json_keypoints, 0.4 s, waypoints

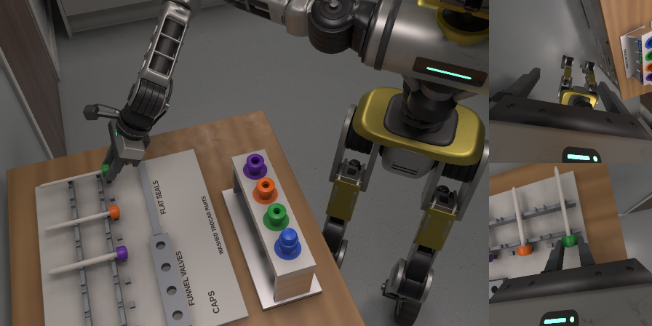R 343 -597 50, 33 -41 -85, -77 -63 0, 26. L 307 149 382, 0 0 -100, 0 -100 0, 110. Base. Camera 848 -81 910, -57 -23 -79, -37 93 0
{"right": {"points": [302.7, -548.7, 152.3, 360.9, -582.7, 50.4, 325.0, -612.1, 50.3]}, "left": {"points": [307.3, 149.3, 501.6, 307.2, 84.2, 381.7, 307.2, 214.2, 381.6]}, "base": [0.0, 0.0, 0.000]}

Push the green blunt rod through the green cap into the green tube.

{"right": {"points": [334.8, -505.3, 270.7, 364.3, -507.8, 153.9, 346.5, -517.4, 151.4]}, "left": {"points": [307.2, 149.5, 501.6, 307.1, 84.4, 381.7, 307.1, 214.4, 381.6]}, "base": [-0.2, 0.1, 0.000]}
